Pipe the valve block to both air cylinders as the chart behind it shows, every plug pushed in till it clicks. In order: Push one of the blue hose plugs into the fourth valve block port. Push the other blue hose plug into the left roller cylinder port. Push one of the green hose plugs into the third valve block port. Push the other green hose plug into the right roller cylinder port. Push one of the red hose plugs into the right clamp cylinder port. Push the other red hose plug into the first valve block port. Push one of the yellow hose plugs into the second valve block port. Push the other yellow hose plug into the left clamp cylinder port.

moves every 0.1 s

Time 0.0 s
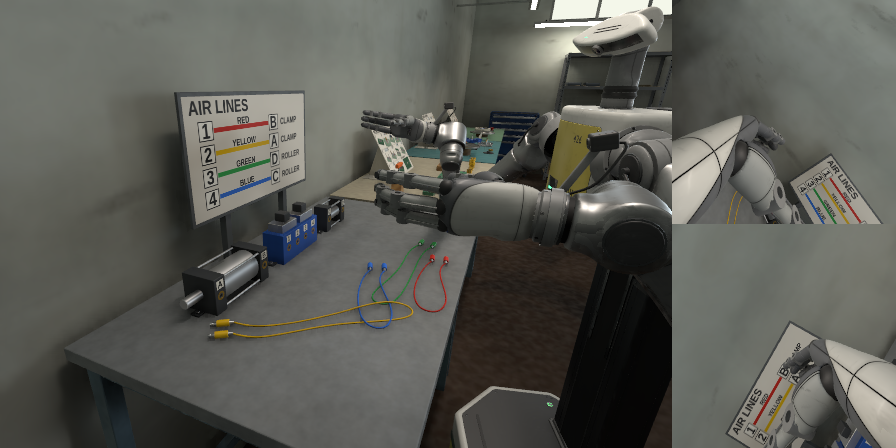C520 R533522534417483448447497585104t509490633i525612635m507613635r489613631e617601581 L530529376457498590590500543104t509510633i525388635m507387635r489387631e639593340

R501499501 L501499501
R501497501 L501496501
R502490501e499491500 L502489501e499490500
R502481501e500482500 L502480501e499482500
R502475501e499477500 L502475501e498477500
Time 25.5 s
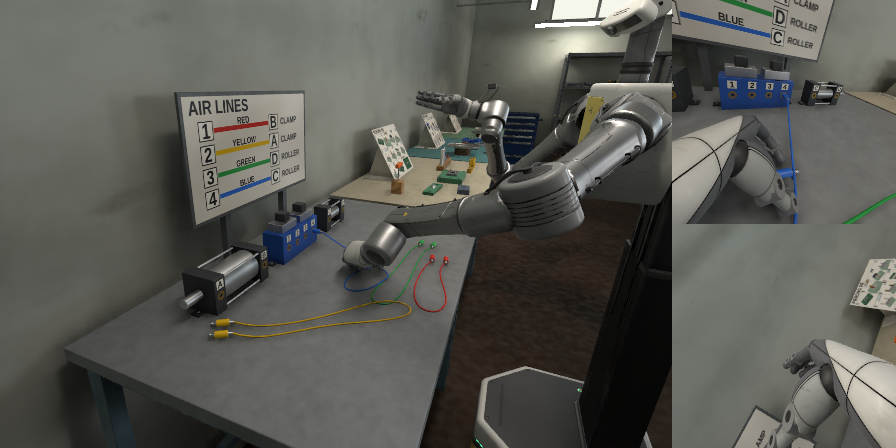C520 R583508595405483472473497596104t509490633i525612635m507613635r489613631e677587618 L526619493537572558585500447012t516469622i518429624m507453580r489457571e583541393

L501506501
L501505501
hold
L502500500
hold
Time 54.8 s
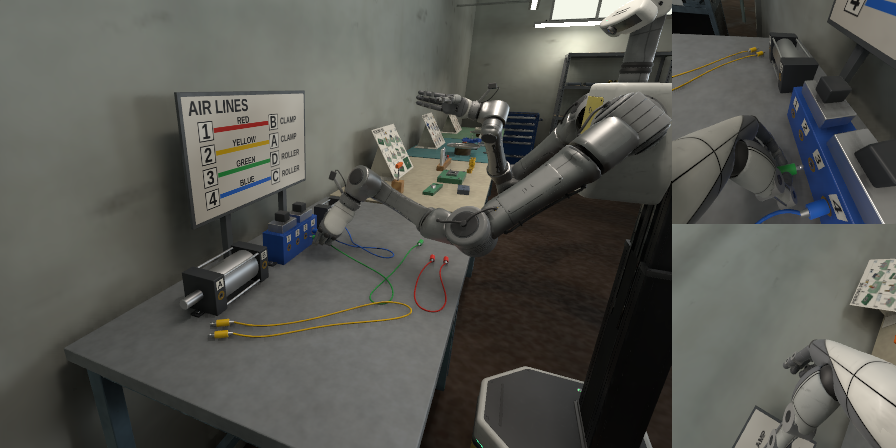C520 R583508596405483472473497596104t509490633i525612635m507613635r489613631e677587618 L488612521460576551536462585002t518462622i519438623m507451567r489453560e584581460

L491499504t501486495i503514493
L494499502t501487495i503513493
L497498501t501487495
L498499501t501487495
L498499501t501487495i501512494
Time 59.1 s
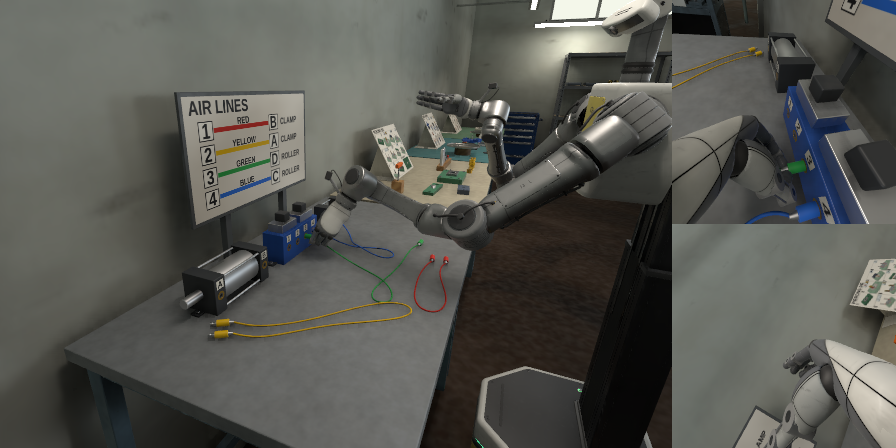C520 R584508595405483472472497596104t509490633i525612635m507613635r489613631e677587618 L486612522459577550535463586000t518460623i519441623m507453573r489456565e582578464

L500498499t502483493m500500497r500499497
L505499496t502483493m500500497r500499497
L505499496t502483493m500500497r500499497
Lt501485494i502512494m500499498r500499498
Lt502484493i503513493m500499498
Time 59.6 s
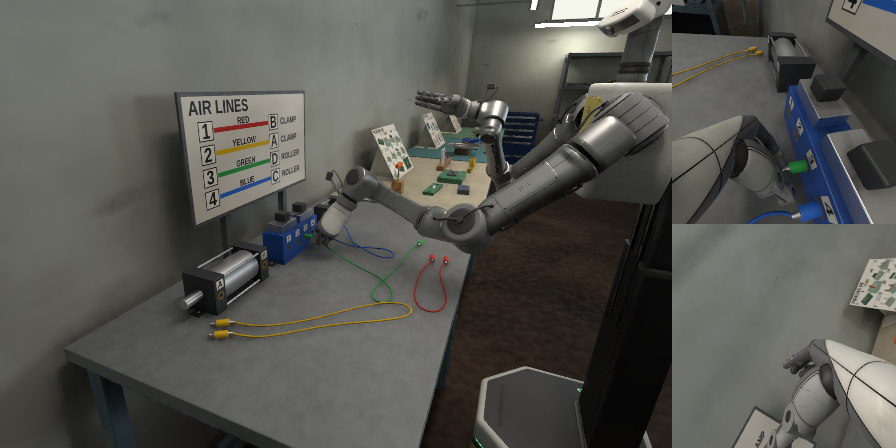C520 R583508596405483473473497596104t509490633i525612635m507613635r489613631e677587618 L486612522459576550536463586000t518459623i519441624m507453569r489455561e583580462

Lt502483493m500499499r500498499
Lt502484493i501514492m500499499
L500494500t501491495i495510493m500500502r500500502
Lt499503499i491498498m500501507r500501506
L500493501t498511500i492488500m499501508r500503509
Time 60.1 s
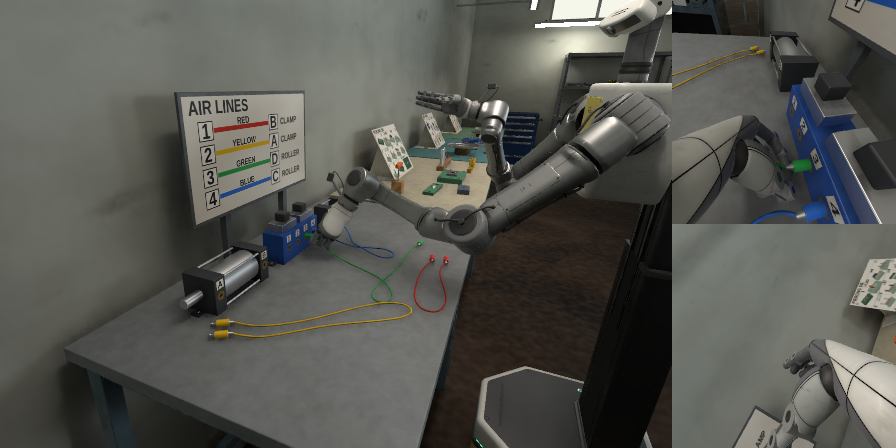C520 R583508596405483472473497596104t509490633i525612635m507613635r489613631e677587618 L487613522459577550535463586000t518459622i522442622m507453572r489455564e584580462

L501493499t498513501i496484502m499500507r500503508
L502494498t498511500i496487501m500500506r500501505
L503493498t499504500i498495500r500500502e497497498
L509484497500501501500i499500500e498499493
L516477496500503502500t500499500e501503488
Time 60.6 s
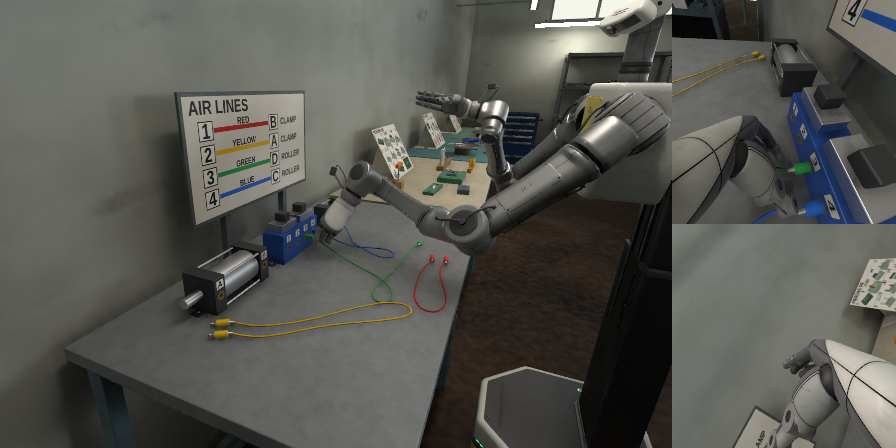C520 R583508596405483472472497596104t509490633i525612635m507613635r489613631e677587618 L490607521459576550537463585013t516470622i518428624m507453580r489456571e583580460

L523481498499508505500t500499500
L528489501499514508500i500501500
L530495501499516510500
L530496502499516510500
L530496502499517510500e515511469
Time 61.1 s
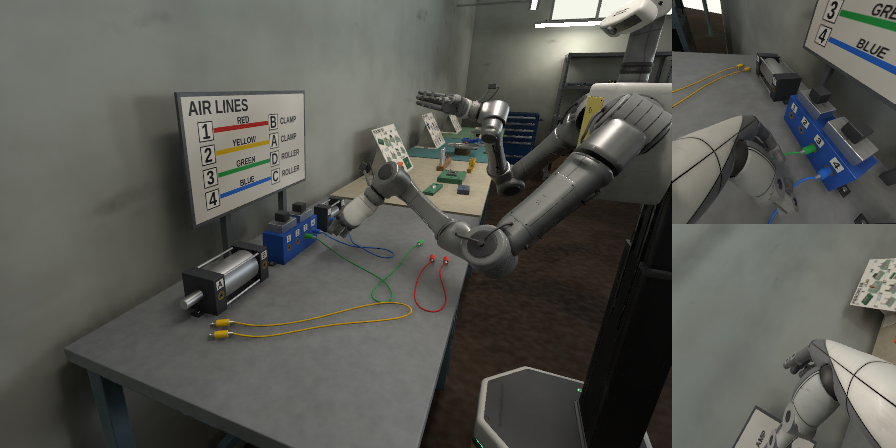C520 R583508596405483472472497596104t509490633i525612635m507613635r489613631e677587618 L504602521461571559562473574012t516469622i518429624m507453580r489456571e590588446

L530497503499517510500e514508468
L530497502499517510500e514506469
L529496502499516510500e514505471
L529496502499517510500
L529496502499517510500
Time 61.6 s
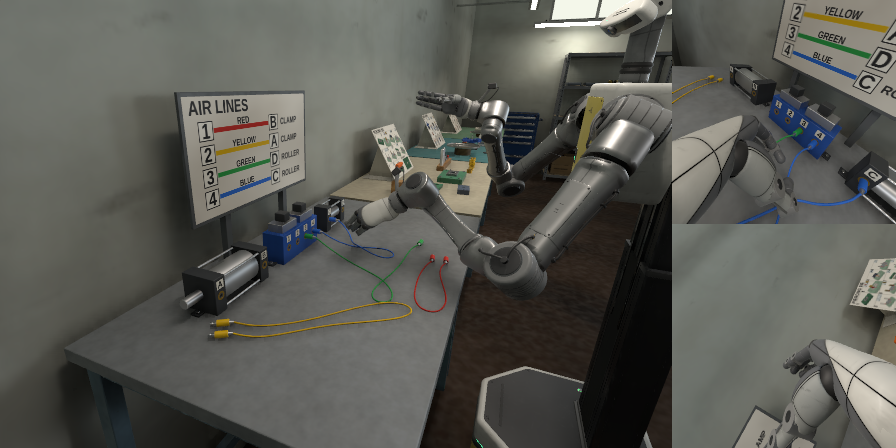C520 R583508596405483472472497596104t509490633i525612635m507613635r489613631e677587618 L520600523468566568585489551012t516469622i518429624m507453580r489456571e598591429

L530497502499517510500
L530498503499517509500e511497472
L530501503499518506500
L529504503498519503500
L529506503498519501500
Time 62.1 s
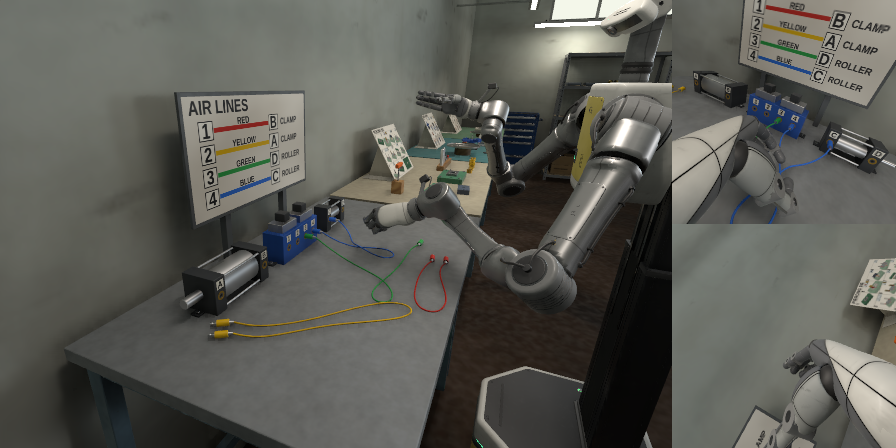C520 R583508595405483472472497596104t509490633i525612635m507613635r489613631e677587618 L536601524483565574598501522012t516469622i518429624m507453580r489456571e603589414

L529508503498519500500
L529508503497519500500e494481477
L529508503497519500500
L529508503497520500500
L529508503497520500500
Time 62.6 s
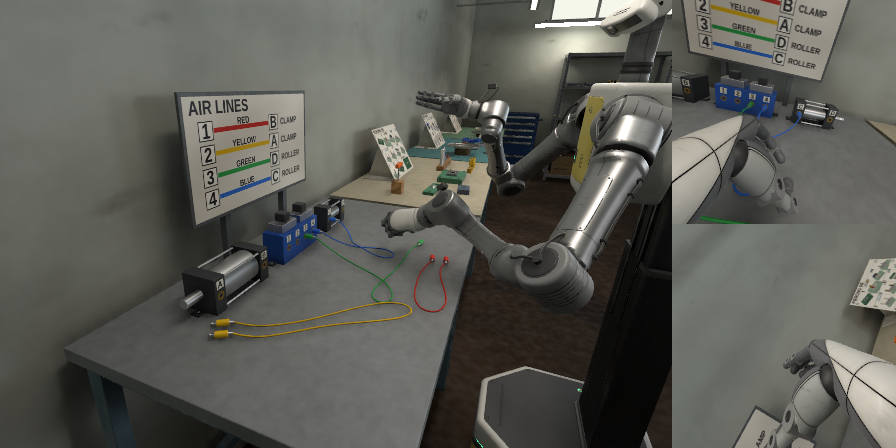C520 R583508595405483472473497596104t509490633i525612635m507613635r489613631e677587618 L553606526508569572599502486012t516469622i518429624m507453580r489456571e601581403

L529508503497519499500
L529508504497519499500
L529508505497520500500
L527507504497518500500
L517504502498511499500
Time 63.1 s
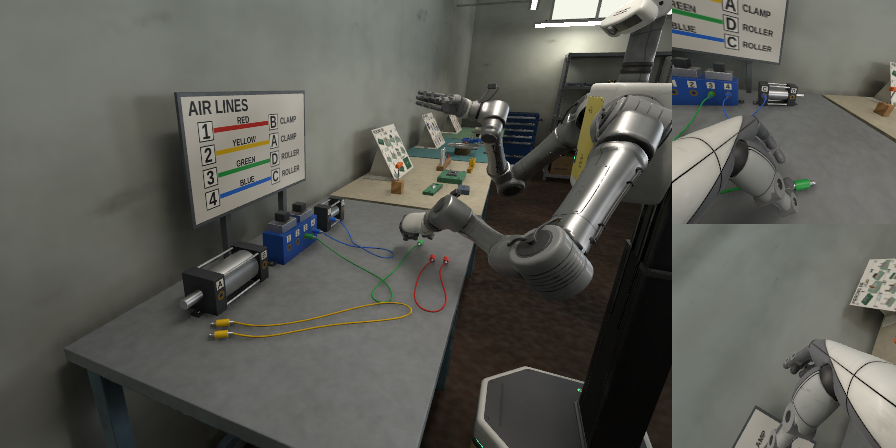C520 R583508595405483472473497596104t509490633i525612635m507613635r489613631e677587618 L569610528530573561589501455012t516469622i518429624m507453580r489456571e595571398

hold
L501500500499501500500
hold
hold
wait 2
L501499501
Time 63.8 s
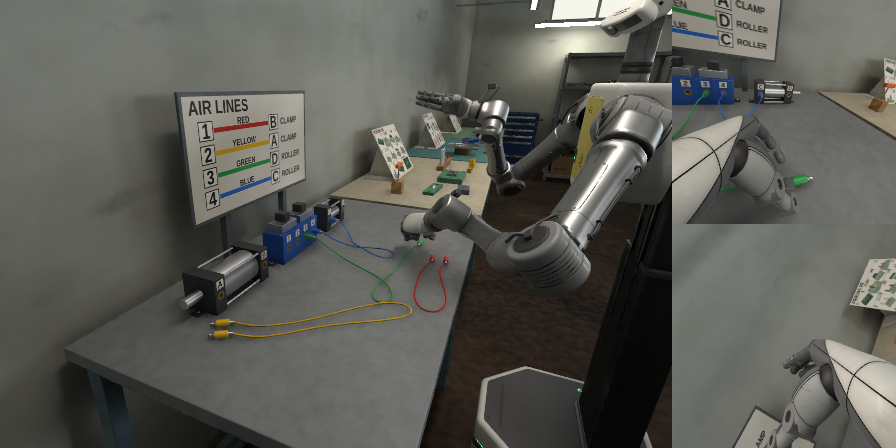C520 R583508595405483472473497596104t509490633i525612635m507613635r489613631e677587618 L569611528532573560589500454012t516469622i518429624m507453580r489456571e594569398

hold
hold
hold
L504504506500501500500
L506509511e497507511
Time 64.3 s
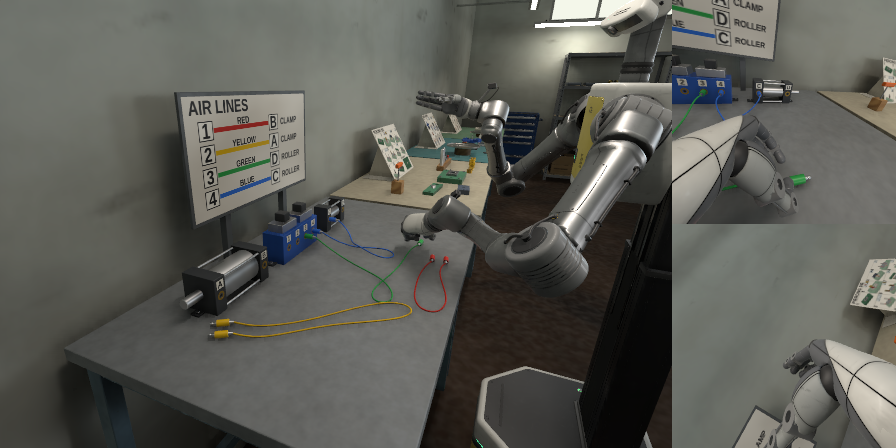C520 R583508595405483472473497596104t509490633i525612635m507613635r489613631e677587618 L570612529532573560588500453012t516469622i518429624m507453580r489456571e594570400

L506511513500501500500
L506511513500501500500
L506511510
L505510507
L503509504
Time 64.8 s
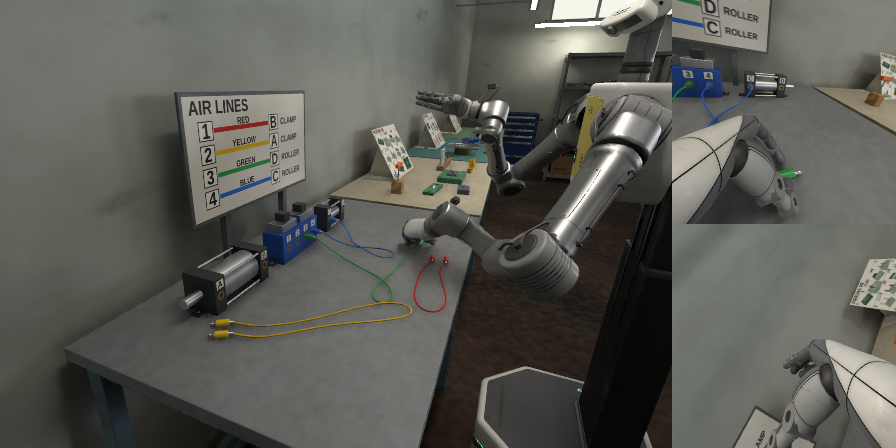C520 R583508595405483472473497596104t509490633i525612635m507613635r489613631e677587618 L572618535533573560588500452012t516469622i518429624m507453580r489456571e594576405

L502508501
L501507500
L501506500
hold
hold
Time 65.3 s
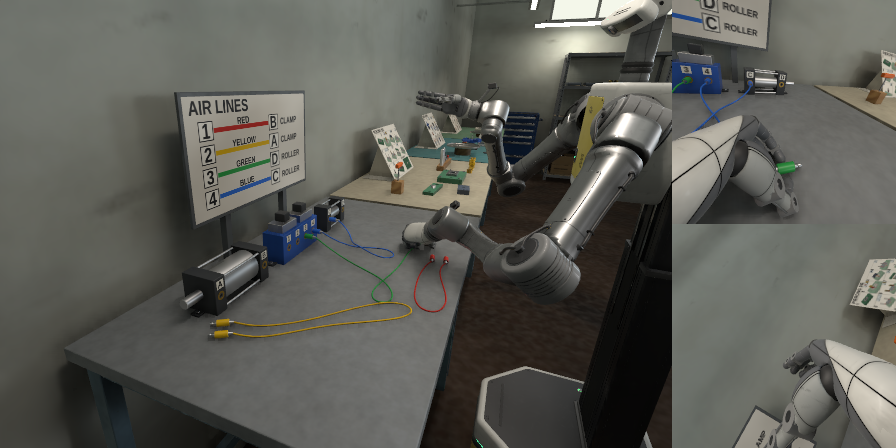C520 R583508595405483472473497596104t509490633i525612635m507613635r489613631e677587618 L572621535533573560588500452012t516469622i518429624m507453580r489456571e596578406

hold
L500501500t500499500i500502500
L500501501t501496500i501505500
hold
L500500501t501496500i501505500
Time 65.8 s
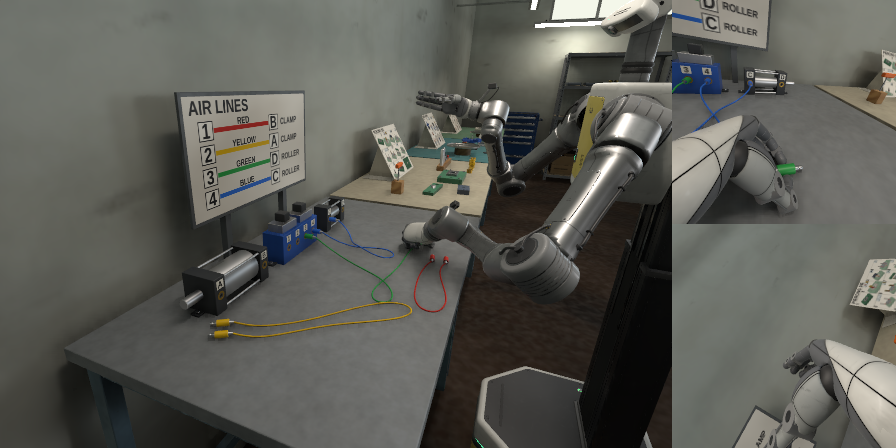C520 R583508595405483472473497596104t509490633i525612635m507613635r489613631e677587618 L572621535532574559588500452006t517466622i519434624m507453580r489457571e596578406

L500500501t500496500i500505500
L500500501t500496500i500505500r500500501
L500500501t500500501i500501499
Lt501489496i502512494m500500499r500500499
Lt502478491i504521487m500500496r500500497
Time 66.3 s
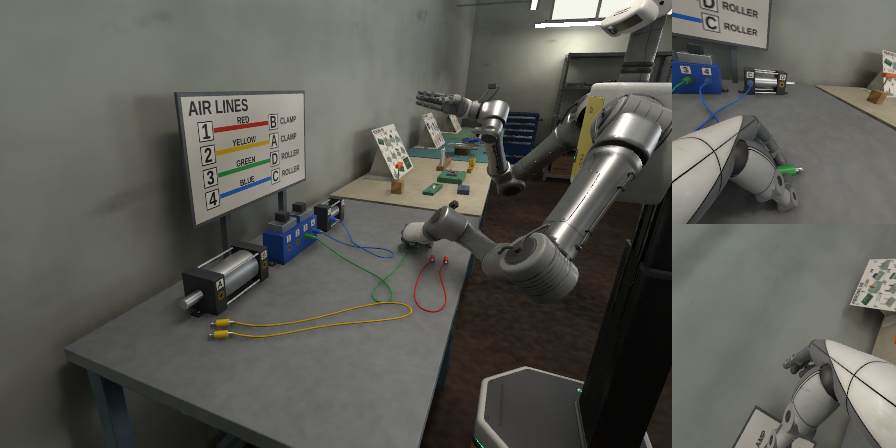C520 R583508595405483472473497596104t509490633i525612635m507613635r489613631e677587618 L572621536532574559588500452002t517463622i519438623m507453579r489457570e595578407

L501499500t503470486i506527482
L502495500t503471487m500500496r500500497
L501490501t503472487m500500497r500500497
L497483504501495500500t502477489i504522487m500500497r500500497
L493478508501489500500t502482492i503517491m500500497r500499497
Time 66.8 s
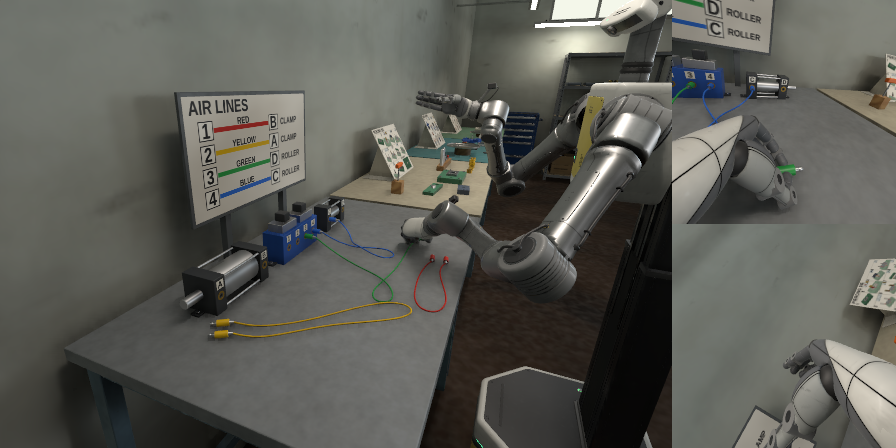C520 R583508595405483472473497596104t509490633i525612635m507613635r489613631e677587618 L570616537530573562590500457000t518462622i519439623m507453573r489457565e595578407

L490480514501485500500t501486494i502514493m500500497r500499497
L487485517502483500500t502483493i503517491m500500497r500499497e508524526
L485490518503482500500t502480492i504519489m500500497r500499497e510526530
L485492518503481500500t503477490i505522487m500499497e513527534
L486492518503481501500t503474488i505524485r500499499e514526537
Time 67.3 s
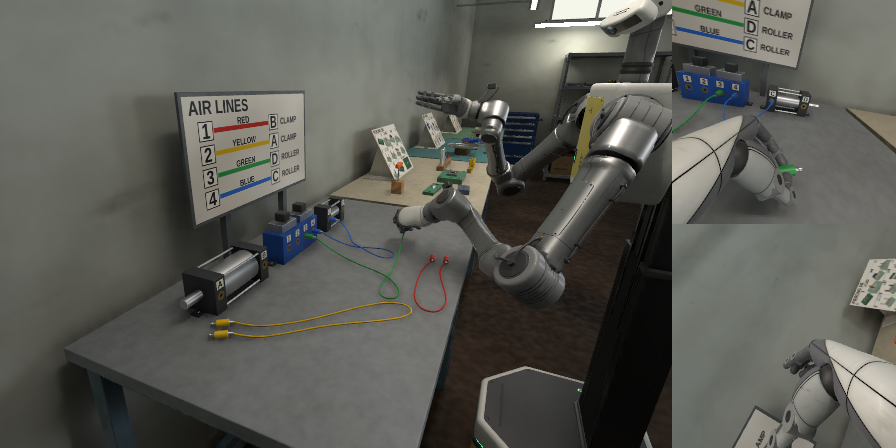C520 R583508596405483472473497596104t509490633i525612635m507613635r489613631e677587618 L562609546509570571599500487001t518463622i519439623m507452568r489455561e600590420

L486491518503481501500t503471486i506526483m500499499r500498499e513523540
L485491519503481501500t503471486e511520542
L485492520503481500500t503472486
L485493519503481500500t503472486
L486493519503481500500t503472486
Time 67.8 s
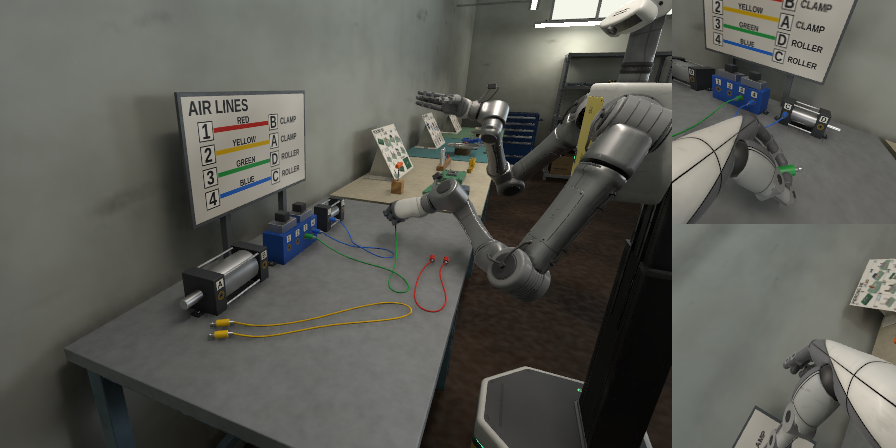C520 R583508596405483473473497596104t509490633i525612635m507613635r489613631e677587618 L553605557485566574598500521001t518462622i519439623m507452568r489453560e606599441

L485495520503482499500t503472486
L484497520502482497500t503472486e501500547
L484500520501482495500t503472486e492493545
L483501521501482494500t503472486e487487543
L483502521501482494500t503472486e490486545
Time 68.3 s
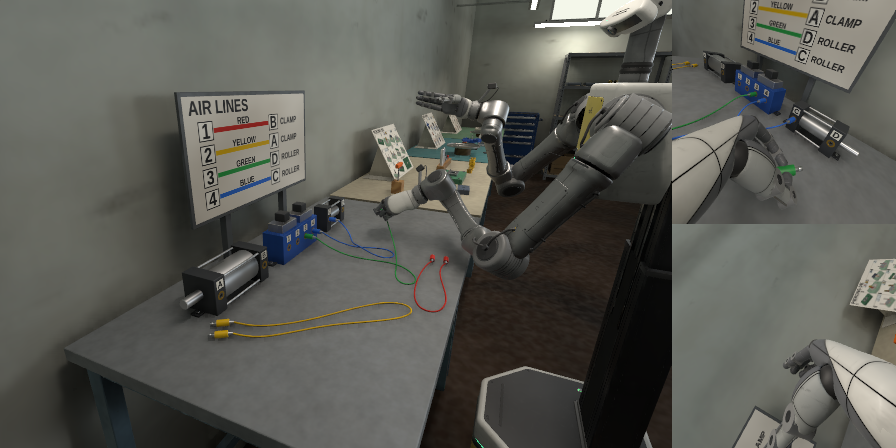C520 R583508596405483473473497596104t509490633i525612635m507613635r489613631e677587618 L543605568467566568586491551001t518462622i519439623m507452568r489453560e606599465

L483502520501483494500t503472486
L483502520501483493500t503472486
L483501520501483493500t503472486
L484501520501483493500t503472486
L484502520501483493500t503472486e491470545
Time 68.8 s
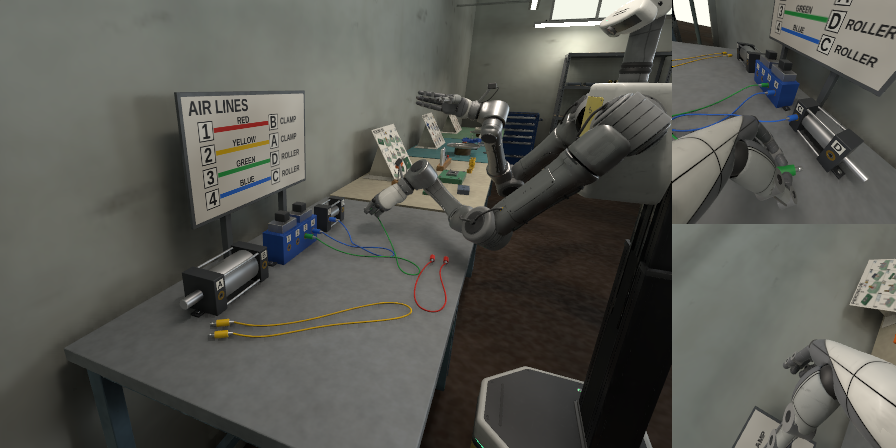C520 R583508596405483473473497596104t509490633i525612635m507613635r489613631e677587618 L533607579456570557564480574001t518462622i519439623m507452568r489453560e606590490

L482503520501483494500t503472486e483462541
L479504519501483495500t503472486e482457540
L478507515500486497500t503472486e486456537
L479507511500489498500t503472486e491459533
L487503504500494499500t503472486e496474521
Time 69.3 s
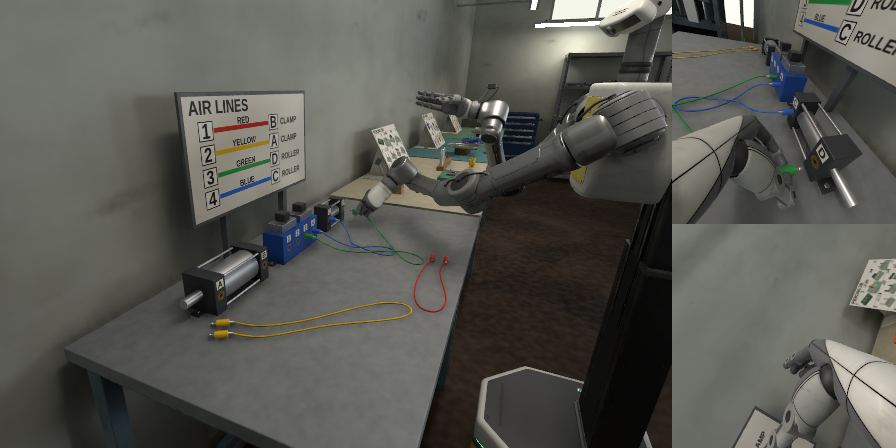C520 R583508596405483473473497596104t509490633i525612635m507613635r489613631e677587618 L522611588447572544541476588001t518462622i519439623m507452568r489453560e599569510

L496500500500498500500t503472486
Lt502474488i505524485
L501498498t502479491i504519489m500499499r500500499
L500499498t501484494i503514493m500499498
L494500499500499499500t501487495i502512494m500499499e498489508
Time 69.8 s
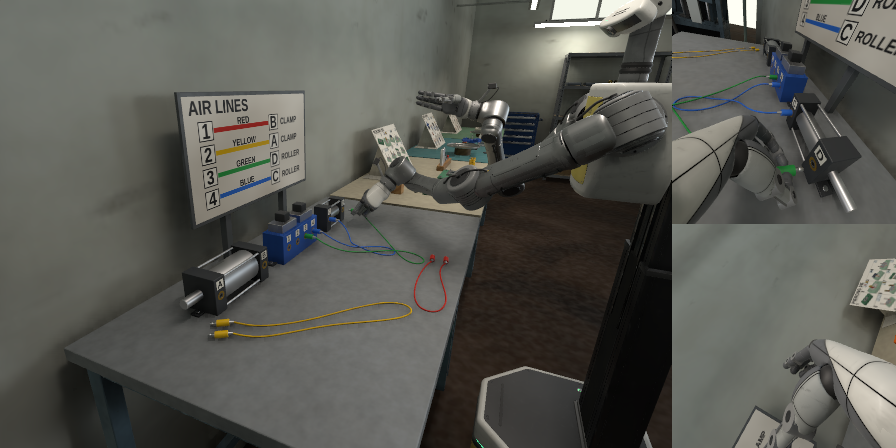C520 R583508596405483472473497596104t509490633i525612635m507613635r489613631e677587618 L521611588447572544540476588001t518463622i521439623m507451566r489453559e599567512

L488500501500498499500t501487495e498479515
L488499501t501485494i501514493m500500501r500500501e499479516
L493498501t501482493i503516491e501484512
L496497500t502479491i504519489e501489510
L497497499t502480491i503518489e502491508
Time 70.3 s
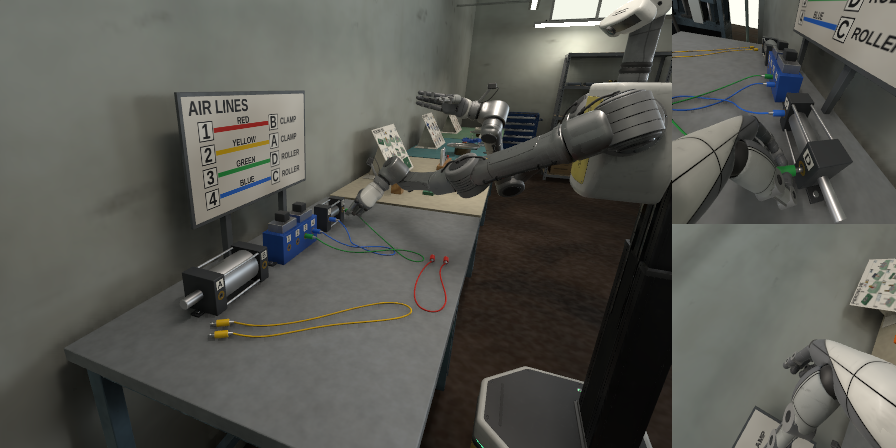C520 R583508596405483472473497596104t509490633i525612635m507613635r489613631e677587618 L515612589446573543539476589001t518462622i519439623m507451567r489453560e598559517

L498498499t501486494i502513493m500500499r500500499e501492508
L498499499t501487495e502491508
L498498499t501484493i503515492m500501500e502492509
L497498499t502481492i504517490r500500501e504491509
L497499499t502478490i504520488e504492510
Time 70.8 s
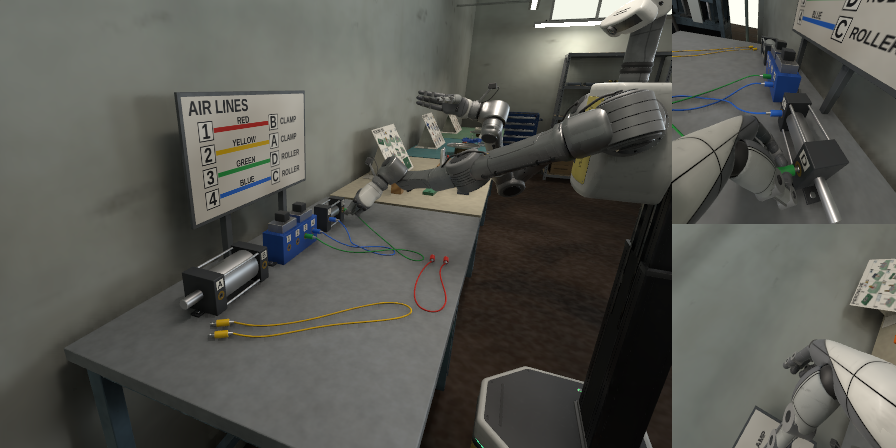C520 R584508596405483472473497596104t509490633i525612635m507613635r489613631e677587618 L514612590446573543539476589001t518463622i519439623m507452567r489453560e598556519

L497498499t502475489i505522486e505492511
L497499499t503473487i506524484e508491514
L496498499t503472486i506525483e511490516
L497498499t503472487e508492512
L497498499500500500500t503472487e504494506
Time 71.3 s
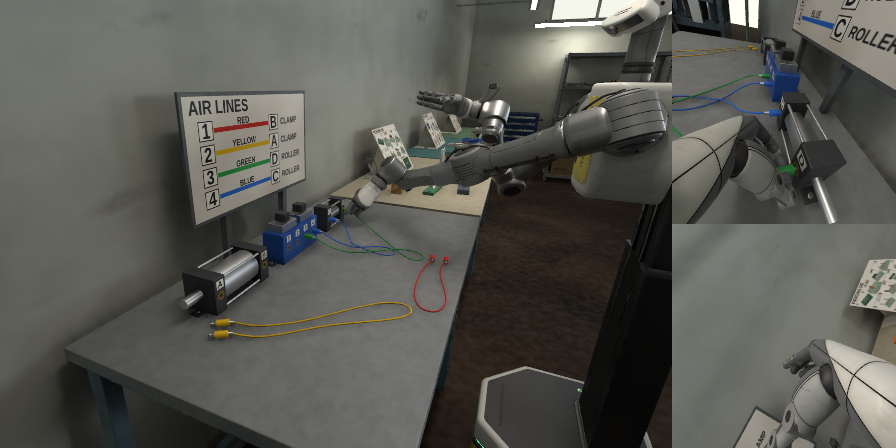C520 R584508596405483472473497596104t509490633i525612635m507613635r489613631e677587618 L513612590446573542538476589001t518462621i519439623m507452567r489453560e601553523

Lt503472487e502496504
Lt503472487
L498498498t503472487
Lt503472487
Lt503472487
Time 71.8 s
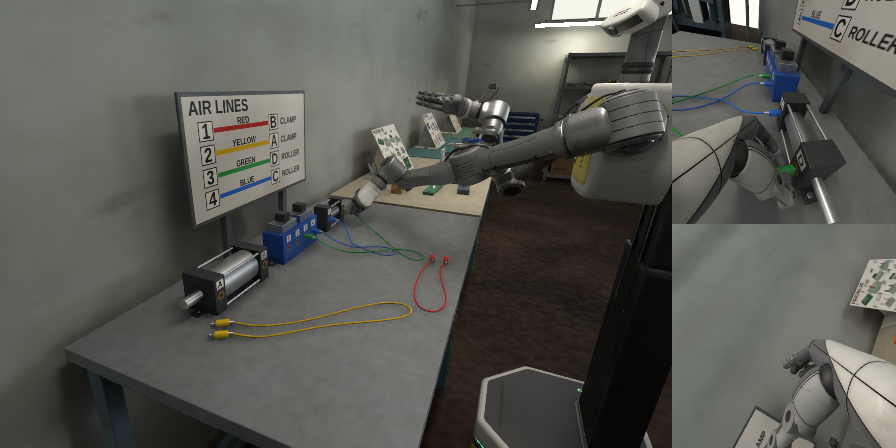C520 R584508596405483472473497596104t509490633i525612635m507613635r489613631e677587618 L513612590446573542538476589001t518462621i519439623m507452567r489453560e601553523

Lt502478491i504520488
L499499498t500492498i501507497
L500498497t500501500i500500501
L501499497i500499500
L502500497t500501500e494500495
L507500496t500501500
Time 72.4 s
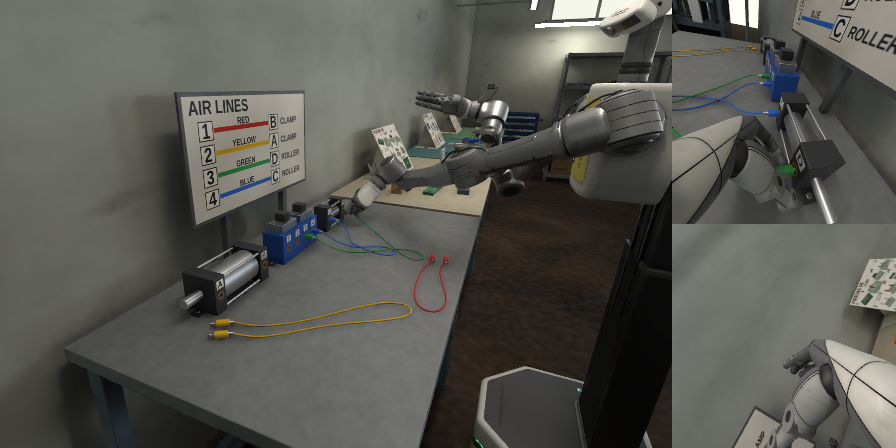C520 R583508596405483472473497596104t509490633i525612635m507613635r489613631e677587618 L513612591446573542538476589004t517464622i519437623m507452567r489453560e597554520

L511499493t500502500i500499500
L514499492
L514499493
L509500495
L503499497t500499500i499498500m500501505r500502504
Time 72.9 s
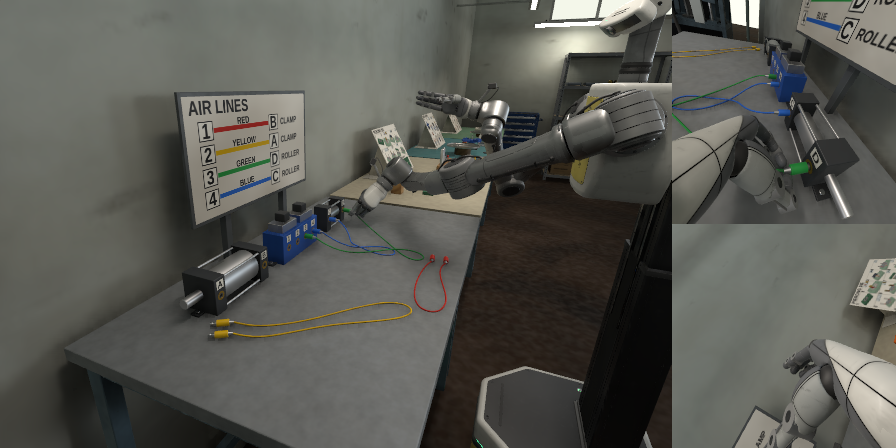C520 R583508596405483472472497596104t509490633i525612635m507613635r489613631e677587618 L519612588446573543538476589006t517466622i519436623m507452567r489453560e592559511

Li499497501m500502508r500501505
Lm500502508r500501506
Lt500500501m499500507r500501506
Lm499499505
L501499497m500500502r500502504
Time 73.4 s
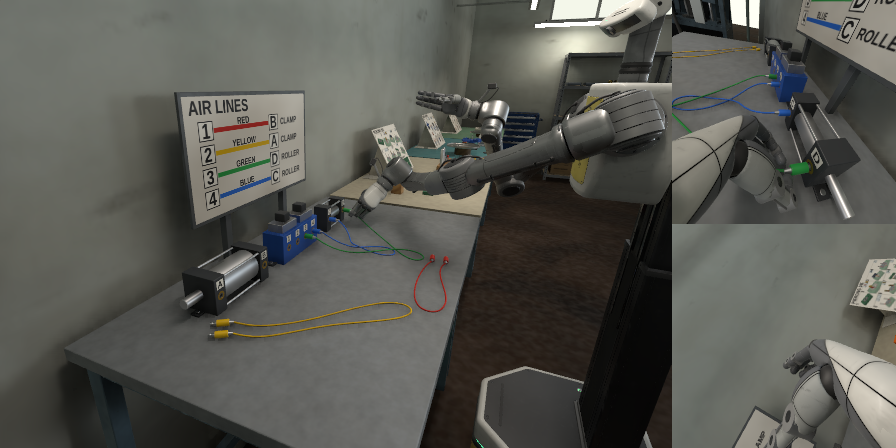C520 R583508596405483472473497596104t509490633i525612635m507613635r489613631e677587618 L519612588446573543538476589006t517465622i518433624m507454578r489456569e592559511

L501499496m500499502
L501498496
hold
Lm500500501
hold
Lt500497500i500503500
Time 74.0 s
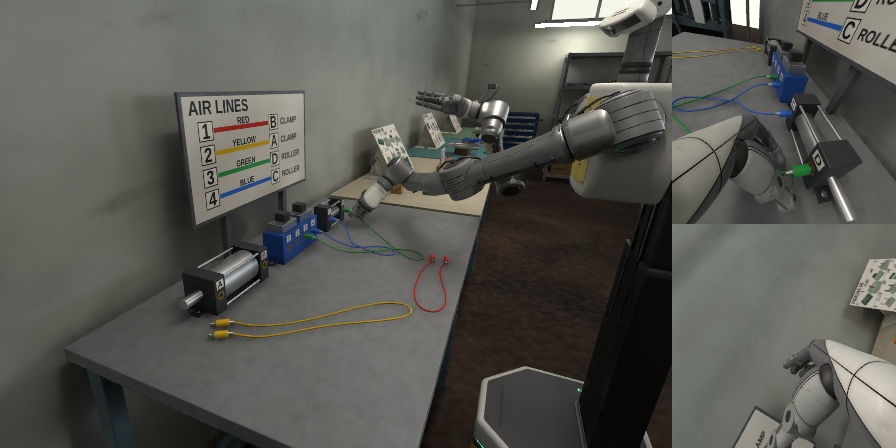C520 R583508596405483472473497596104t509490633i525612635m507613635r489613631e677587618 L519612587446573543538476589006t517466623i518433624m507453580r489457571e591560510

L501499499t501494500i501505500
L501499500i501505500
L501499500t501494500i501506500
L500499499t500500499i500505500
Lt500501500i500506500
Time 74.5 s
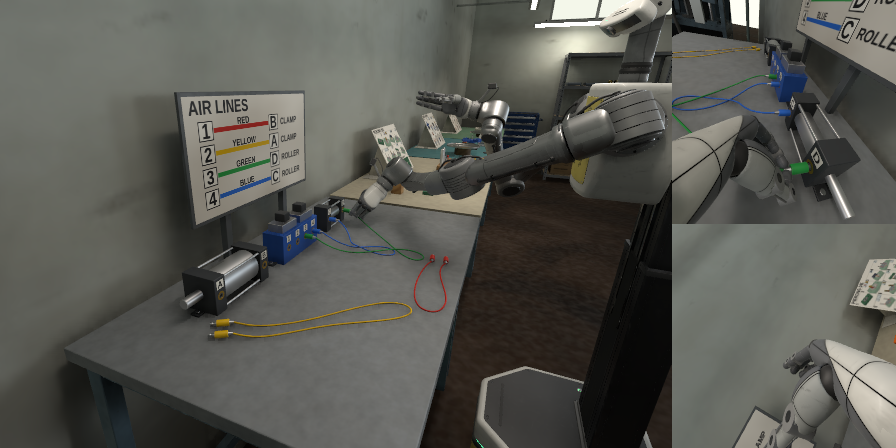C520 R584508596405483472473497596104t509490633i525612635m507613635r489613631e677587618 L519612588446573543538476589000t518460622i519440624m507453580r489457571e592559511

L498499498t500498499i500502499
L496499499t501492498i501506496m500500498r500499499
L494499500t501487496i502509494m500500496r500500497
L492498501t502485495i503512493r500500497
L490498501t502485495i503514493m500500497r500500497e504489512
